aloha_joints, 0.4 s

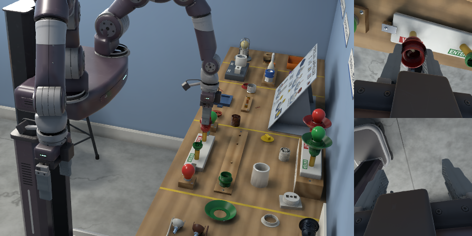R joints 69 12 34 98 0 36 -69, 189 -523 1066, 0 0 -100, 0 -100 0, 94. L joints 4 37 33 93 1 16 -1, 429 211 917, 0 0 -100, 7 -100 0, 37. Torso joints 822. Base. Camera 690 -1415 1792, -20 86 -47, 97 25 5
[0.067, 0.654, 0.583, 1.617, 0.016, 0.285, -0.016, 0.40, 1.204, 0.201, 0.589, 1.718, -0.001, 0.636, -1.203, 1.00, 0.822, 0.000, 0.000, 0.000]

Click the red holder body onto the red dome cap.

[0.066, 0.641, 0.581, 1.625, 0.013, 0.292, -0.013, 0.29, 1.207, 0.202, 0.589, 1.716, 0.000, 0.635, -1.208, 1.00, 0.823, 0.000, 0.000, 0.000]
